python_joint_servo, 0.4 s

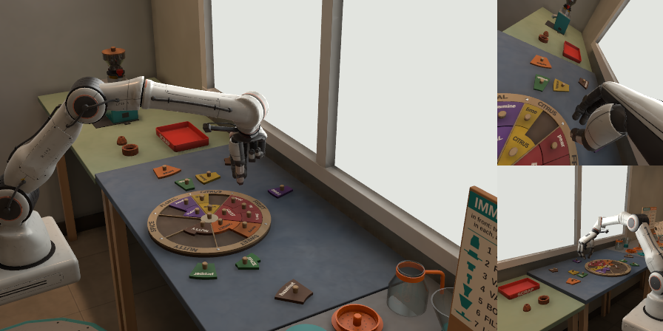R joints 25 34 67 9 96 -124, 683 -142 860, -1 0 -100, 46 89 0, 17, tips 21 47 177, 34 86 178, 9 86 178, -14 59 90, -31 57 83. Torso joints 307. Base. Camera -122 -1614 1696, 44 78 -43, 87 -50 -1
arm.servo_j([0.435, 0.601, 1.172, 0.151, 1.670, -2.160])
arm.gripper.move(0.017)
arm.move_thumb(0.021, 0.047, 0.177)
arm.move_index(0.034, 0.086, 0.178)
arm.move_middle(0.009, 0.086, 0.178)
arm.move_ring(-0.014, 0.059, 0.090)
arm.move_little(-0.031, 0.057, 0.083)
torso.move(0.307)
base.move(0.000, 0.000, 0.000)

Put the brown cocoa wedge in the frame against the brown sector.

arm.servo_j([0.275, 0.547, 1.239, 0.247, 1.435, -1.852])
arm.gripper.move(0.018)
arm.move_index(0.034, 0.087, 0.178)
arm.move_ring(-0.014, 0.058, 0.094)
arm.move_little(-0.030, 0.056, 0.084)
